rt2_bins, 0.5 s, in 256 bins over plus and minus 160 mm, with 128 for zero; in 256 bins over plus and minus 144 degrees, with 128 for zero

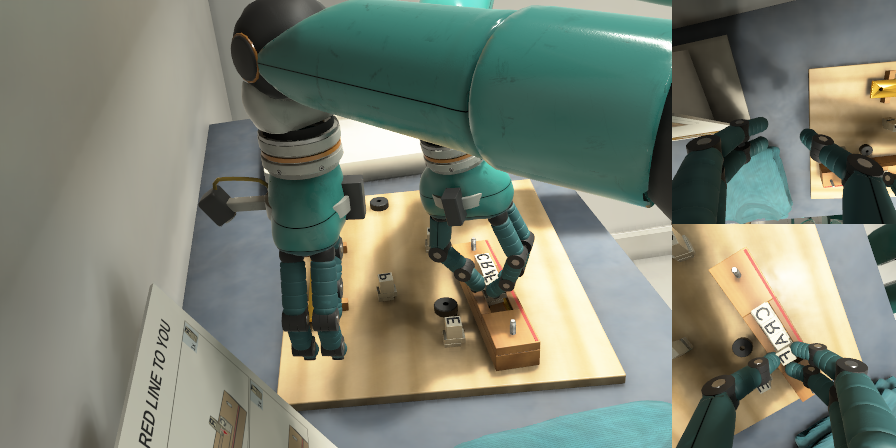R 443 20 69, -18 -5 -98, -94 31 16, 7, tips 0 -12 146, 12 15 147, -12 8 145. L 585 183 145, 0 3 -100, -3 -100 -3, 33, tips 0 26 146, 12 -25 147, -12 -24 146. Base. Camera 485 659 526, 15 -85 -51, -99 -10 -11

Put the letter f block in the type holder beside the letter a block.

0 126 128 123 129 124 128 255 128 128 128 128 128 128 128 128 128 128 128 128 128 128 128 189 128 128 128 128 128 128 128 128 128 128 128 128
